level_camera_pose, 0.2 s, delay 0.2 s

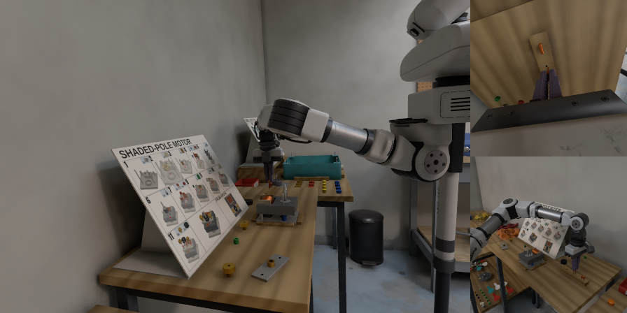R 119 239 1044, 0 100 0, 94 0 -33, 5. Base. Camera 304, -1 13 99, 100 7 0
R530560511500600500594500467005 B500500500

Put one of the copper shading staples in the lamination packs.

R532549496500600500594500467000
